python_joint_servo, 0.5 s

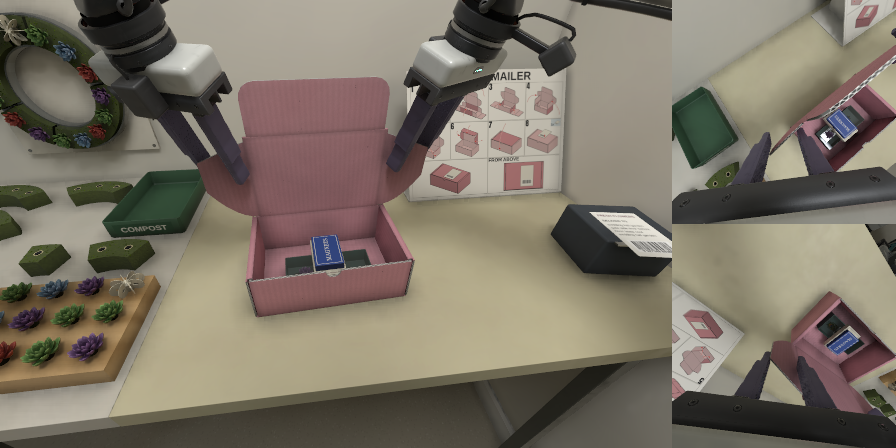R joints 128 42 -107 86 -68 81 12, 555 -202 177, 32 18 -93, -51 86 -1, 48. L joints 118 27 -92 82 -76 85 25, 556 83 177, 32 -18 -93, -52 -86 -1, 48. Torso joints 239. Base. Head -10 37. Camera 155 -15 362, 79 -14 -60, -17 -98 0
right.servo_j([2.231, 0.729, -1.859, 1.501, -1.191, 1.406, 0.208])
right.gripper.move(0.048)
left.servo_j([2.058, 0.467, -1.602, 1.423, -1.331, 1.481, 0.441])
left.gripper.move(0.048)
torso.move(0.239)
base.move(0.000, 0.000, 0.000)
head.move(-0.174, 0.647)

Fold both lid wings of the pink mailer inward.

right.servo_j([2.359, 0.634, -1.955, 1.685, -1.286, 1.364, 0.915])
right.gripper.move(0.041)
left.servo_j([2.154, 0.346, -1.678, 1.522, -1.409, 1.500, 1.106])
left.gripper.move(0.039)
base.move(0.000, 0.000, 0.001)
head.move(-0.172, 0.648)
